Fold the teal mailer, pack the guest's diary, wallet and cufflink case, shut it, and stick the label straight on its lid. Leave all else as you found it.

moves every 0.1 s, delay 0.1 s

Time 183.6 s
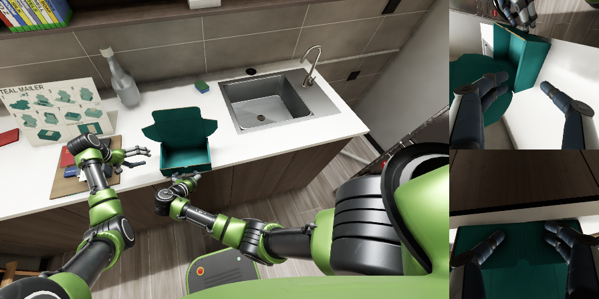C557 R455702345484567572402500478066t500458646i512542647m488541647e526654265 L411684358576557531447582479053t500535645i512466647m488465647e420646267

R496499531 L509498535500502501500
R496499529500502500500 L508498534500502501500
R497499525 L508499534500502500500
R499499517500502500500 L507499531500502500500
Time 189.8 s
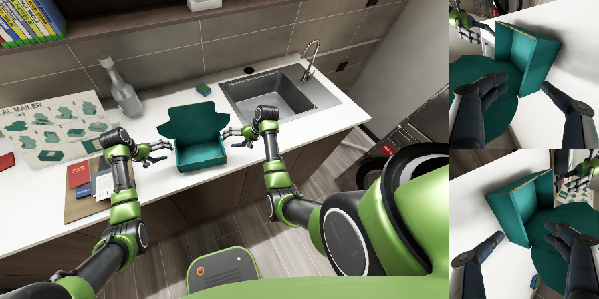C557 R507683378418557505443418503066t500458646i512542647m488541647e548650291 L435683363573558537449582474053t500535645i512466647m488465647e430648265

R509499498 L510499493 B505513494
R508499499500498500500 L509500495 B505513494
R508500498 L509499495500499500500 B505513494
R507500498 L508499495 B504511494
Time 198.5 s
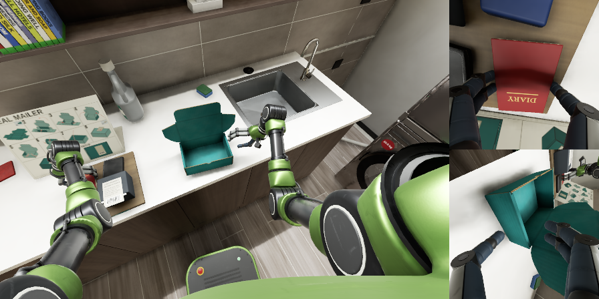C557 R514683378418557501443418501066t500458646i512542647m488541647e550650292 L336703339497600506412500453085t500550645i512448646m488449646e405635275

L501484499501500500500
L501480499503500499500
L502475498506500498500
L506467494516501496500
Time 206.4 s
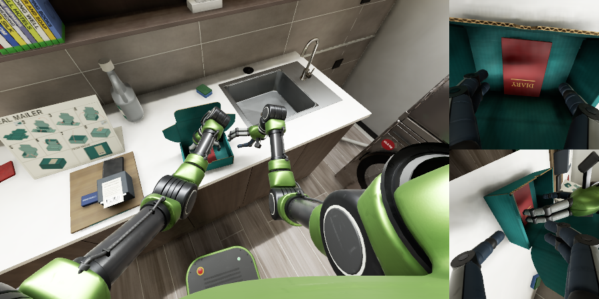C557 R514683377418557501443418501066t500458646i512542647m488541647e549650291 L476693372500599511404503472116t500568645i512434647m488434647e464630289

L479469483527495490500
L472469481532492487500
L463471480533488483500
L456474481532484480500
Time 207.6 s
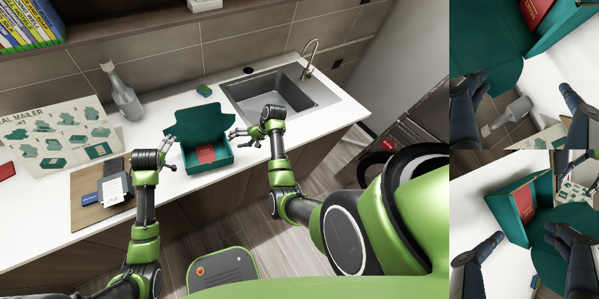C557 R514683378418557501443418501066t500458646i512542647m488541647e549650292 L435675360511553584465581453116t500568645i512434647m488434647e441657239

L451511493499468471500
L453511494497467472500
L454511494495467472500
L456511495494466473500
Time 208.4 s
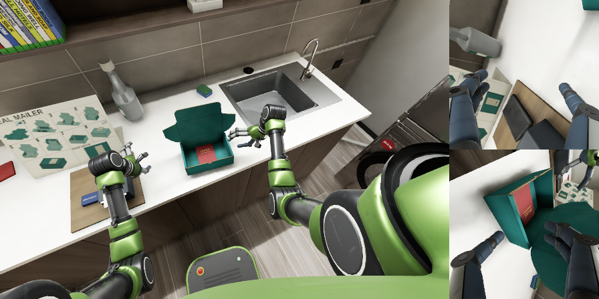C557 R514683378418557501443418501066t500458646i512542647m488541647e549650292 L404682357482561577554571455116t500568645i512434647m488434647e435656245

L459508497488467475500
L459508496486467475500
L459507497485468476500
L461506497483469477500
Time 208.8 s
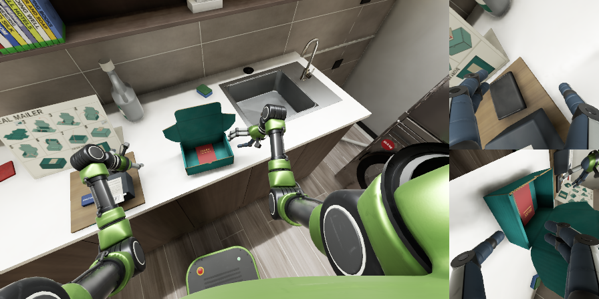C557 R514683378418557501443418501066t500458646i512542647m488541647e549650292 L387686356476579556589541479116t500568645i512434647m488434647e427652254

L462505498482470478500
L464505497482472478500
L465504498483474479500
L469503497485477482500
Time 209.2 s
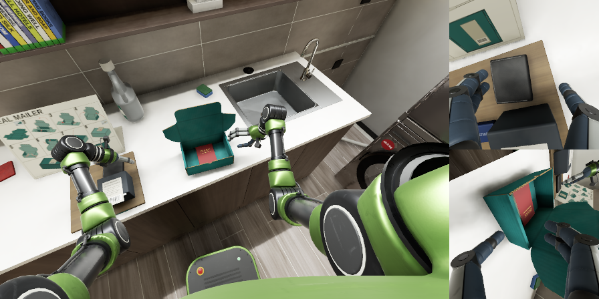C557 R514683378418557501443418501066t500458646i512542647m488541647e550650292 L374689355484594530599514508116t500568645i512434647m488434647e415644266

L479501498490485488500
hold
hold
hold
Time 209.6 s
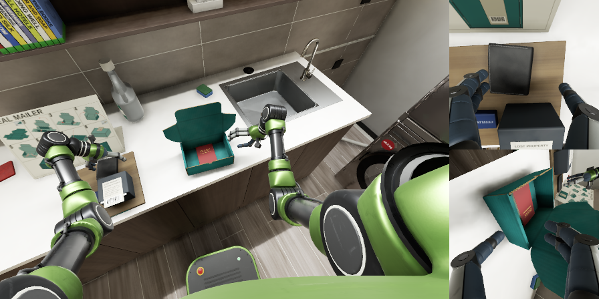C557 R514683377418557501443418501066t500458646i512542647m488541647e550650291 L367690354496599514596500527116t500568645i512434647m488434647e405636273

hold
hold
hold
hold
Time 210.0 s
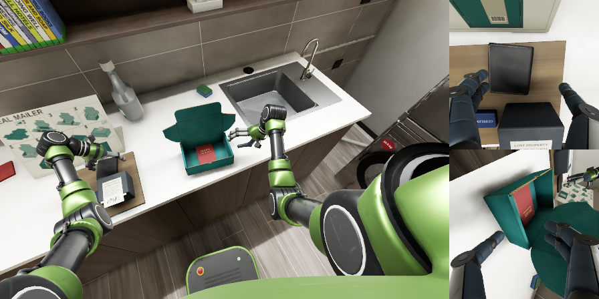C557 R514683378418557501443418501066t500458646i512542647m488541647e550650292 L366690354496599514596500528116t500568645i512434647m488434647e405636273

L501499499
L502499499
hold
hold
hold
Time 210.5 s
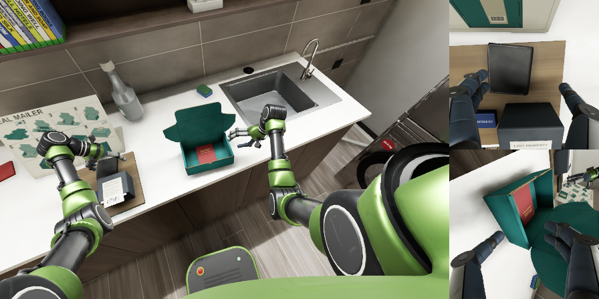C557 R514683378418557501443418501066t500458646i512542647m488541647e550650292 L367690354496599514596500528116t500568645i512434647m488434647e405636273

L490506499
L480512499500499500500
L475517499
L478519499
L487518499
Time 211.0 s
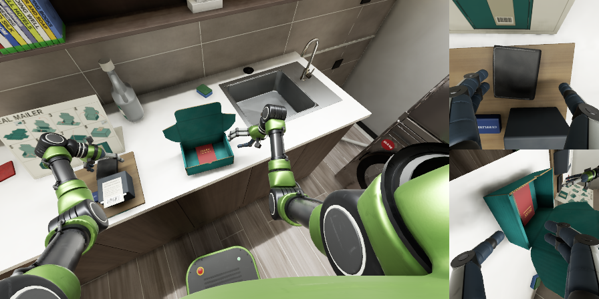C557 R514683378418557501443418501066t500458646i512542647m488541647e549650292 L363693354496599514596500528116t500568645i512434647m488434647e402633275

L494516499
L499515499
L501513499
L501509499
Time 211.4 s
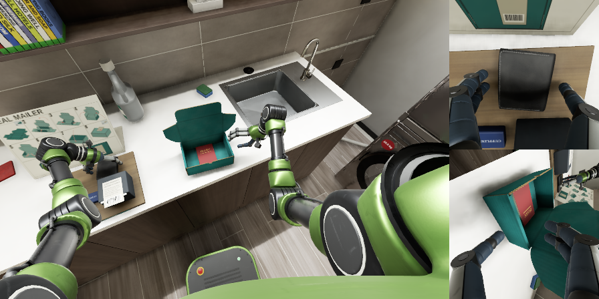C557 R514683377418557501443418501066t500458646i512542647m488541647e550650291 L358700354496599513596500529116t500568645i512434647m488434647e399630277

hold
hold
hold
Lt500494501i500504500m500503500
Li500505500m500504500
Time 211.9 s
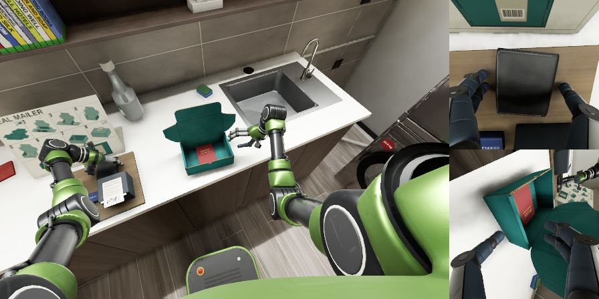C557 R514683378418557501443418501066t500458646i512542647m488541647e550650292 L358702355496599514596500529116t500568645i512434647m488434647e399630277

Lt500494501i500505500
Lt500495500i500505500m500505500
Li500505500m500505500
Lt500496500i500505500m500505500
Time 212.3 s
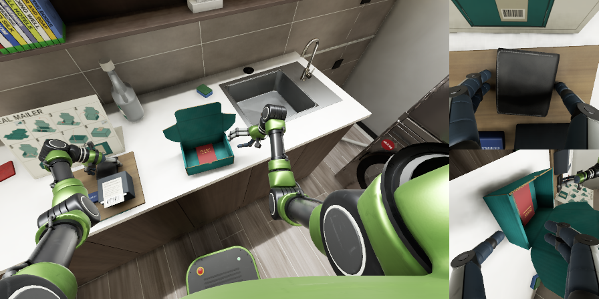C557 R514683378418557501443418501066t500458646i512542647m488541647e550650292 L358703355496599513596500529106t500561646i512440647m488436646e399630277

Lt500496500i500505500m500506500
Lt500496500i500505500m500506501
Lt500496500i500505500m500506501
Lt500496500i500505500m500507501
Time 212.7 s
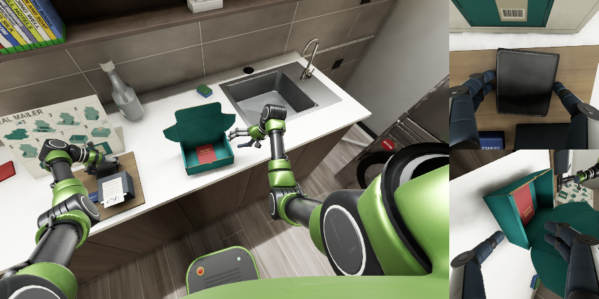C557 R514683378418557501443418501066t500458646i512542647m488541647e550650292 L358702355496599513596500529095t500556646i512447647m488440646e399630277

Lt500496500i500505500
Lt500501500i500500501
Li500499500
Lm500506500
Lm500506500
Lt500496500i500503500m500503501
Lt500490500i500508500m500507501
Lt500484500i500512500m500512501
Lt500485500i500513500m500513501
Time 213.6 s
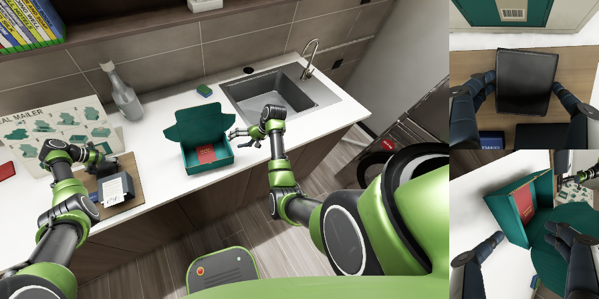C557 R514683378418557501443418501066t500458646i512542647m488541647e550650292 L358702355496599513596500529090t500553646i512447646m488444646e399630277

Lt500485500i500516500m500515501
L502500499i500518500
Lt500486499m500515500
hold
hold
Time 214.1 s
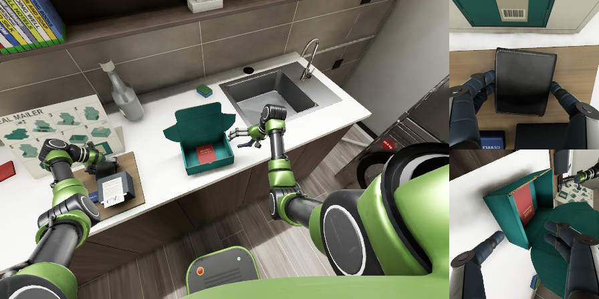C557 R514683378418557501443418501066t500458646i512542647m488541647e550650292 L358702355495599513596501529085t500549646i512448646m488447647e399630277

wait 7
L502498499
L501495499
L501489499
L500484499m500512501
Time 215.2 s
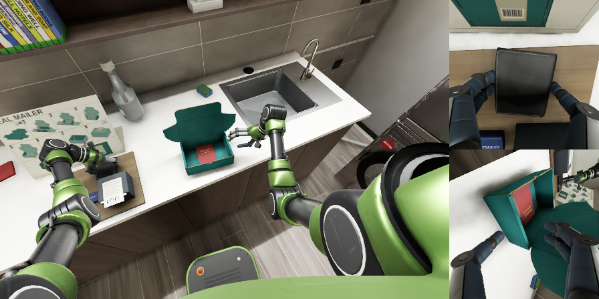C557 R514683378418557501443418501066t500458646i512542647m488541647e550650292 L358702355496599513596500529084t500549645i512448647m488448646e399630277

L501479499
L503474499
L515466500
L530459500
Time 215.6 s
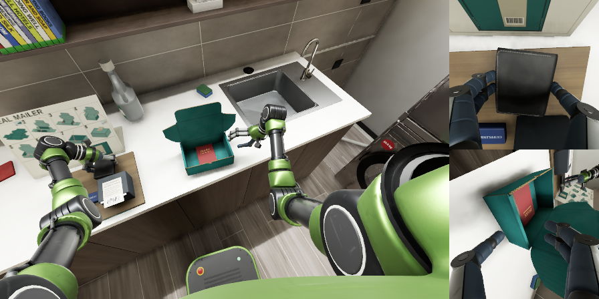C557 R514683377418557501443418501066t500458646i512542647m488541647e550650291 L358696354496599514596500529084t500550645i512449647m488449647e400631276

L545456499
L554457498500501500500
L561464496
L565472496
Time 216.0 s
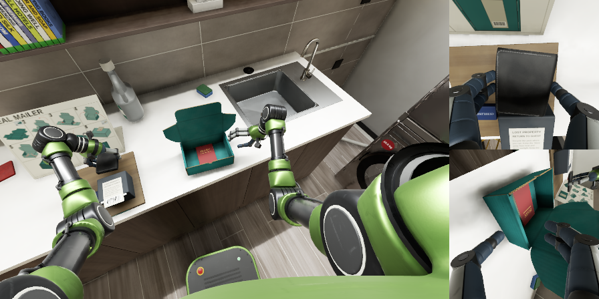C557 R514683377418557501443418501066t500458646i512542647m488541647e550650291 L368684354496599514596500529084t500550645i512449647m488449647e408638273

L568482495
L570490496499501499500
L571497497
L571502499
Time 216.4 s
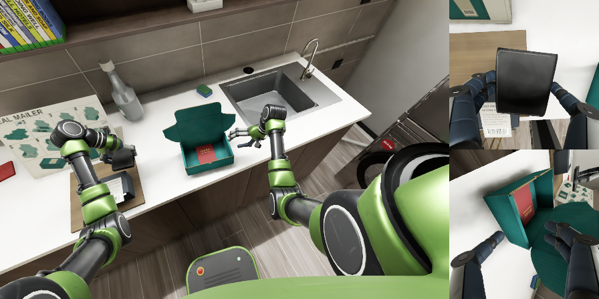C557 R514683378418557501443418501066t500458646i512542647m488541647e550650292 L393675353496599514596500528084t500550645i512449647m488449647e419645268

L571506501500501500500
L570508503
L570508506
L569508509
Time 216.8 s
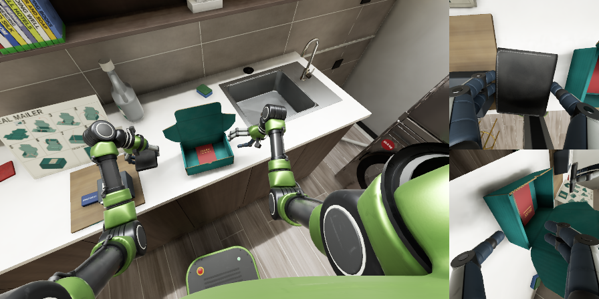C557 R514683378418557501443418501066t500458646i512542647m488541647e549650292 L417676353496599513596501527084t500550645i512449647m488449647e429649264

L569507512
L569506514
L568505517
L567505519
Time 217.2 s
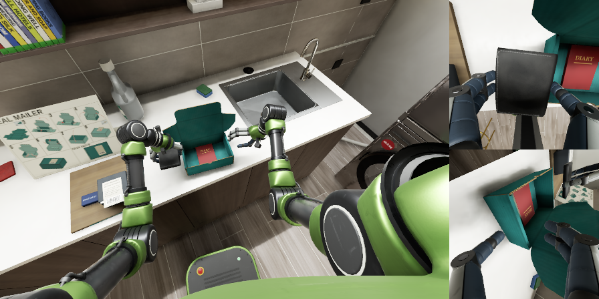C557 R514683378418557501443418501066t500458646i512542647m488541647e549650292 L438679356496599513596501527084t500550645i512449647m488449647e437650263

L566505522
L564505524
L558505526
L548506525
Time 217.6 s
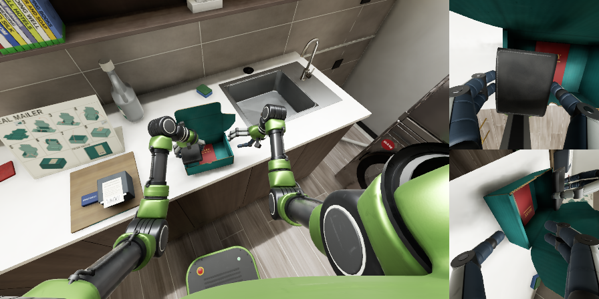C557 R514683378418557501443418501066t500458646i512542647m488541647e549650292 L464681364496599513596501527084t500550645i512449647m488449647e445648269

L531505518t500485500i500515500m500510500
hold
hold
hold
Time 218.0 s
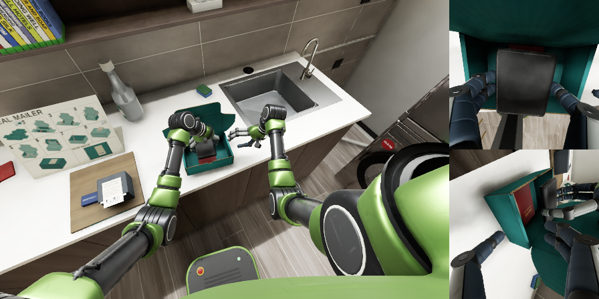C557 R514683377418557501443418501066t500458646i512542647m488541647e549650291 L477683371496599513596501527084t500550645i512449647m488449647e449644275

hold
hold
hold
L499499499
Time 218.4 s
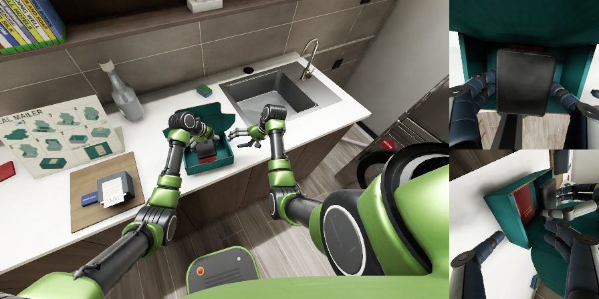C557 R514683378418557501443418501066t500458646i512542647m488541647e549650292 L478683371496599513596500527084t500550645i512449647m488449647e450644275

L498499499
hold
hold
hold
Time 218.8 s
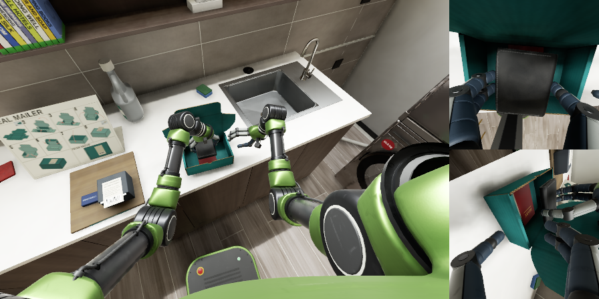C557 R514683378418557501443418501066t500458646i512542647m488541647e549650291 L477683371496599513596500527084t500550645i512449647m488449647e449644275

hold
L501511498500499500500
L502523499
L503533498500499500500
L502534499
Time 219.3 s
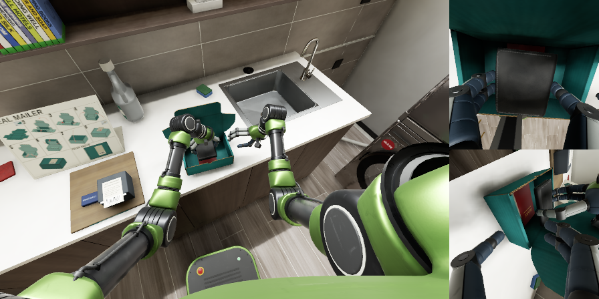C557 R514683378418557501443418501066t500458646i512542647m488541647e549650291 L478688371496599513596501527084t500550645i512449647m488449647e450644274

L501531498
L499526499
L499519498
L499513499
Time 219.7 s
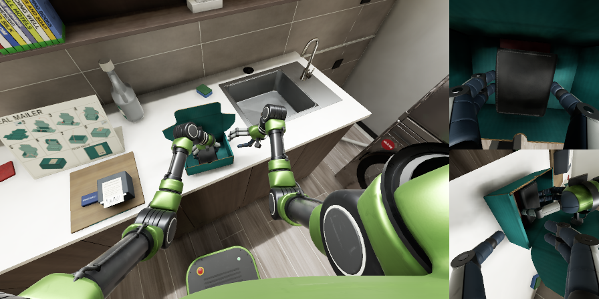C557 R514683378418557501443418501066t500458646i512542647m488541647e549650291 L478698371496599513596501528084t500550645i512449647m488449647e450645274

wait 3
Lt500488500i500512500m500508500
L499500499t500496500i500504500m500503500
Lt500501500i500499500m500499500
Lt500502500i500498500m500498500
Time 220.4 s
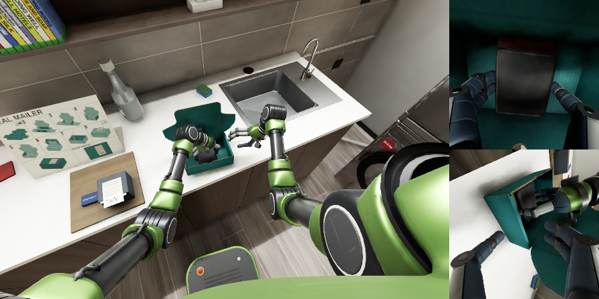C557 R514683378418557501443418501066t500458646i512542647m488541647e549650292 L478702372496599513596501528086t500551645i512448646m488448647e450645274

Lt500503500i500497500m500497500
Lt500503500i500496500m500496500
Lt500510500i500492500m500492500
Lt500508500i500494500m500495500
L500499498t500505500i500497500
hold
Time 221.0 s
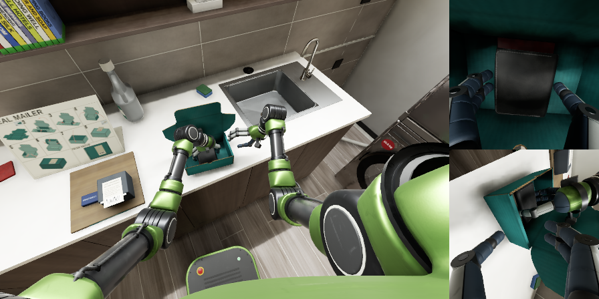C557 R514683378418557501443418501066t500458646i512542647m488541647e549650291 L478702372496599513596500528103t500560645i512440647m488440647e450645274

hold
hold
L499498499
L499494499
L499489499
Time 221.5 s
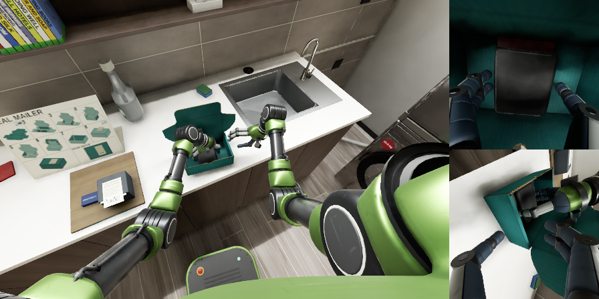C557 R514683378418557501443418501066t500458646i512542647m488541647e549650291 L478702371496599513596500528104t500561645i512440647m488440647e450645273

L500485499
L500481499
L500476499
L497472497500498500500
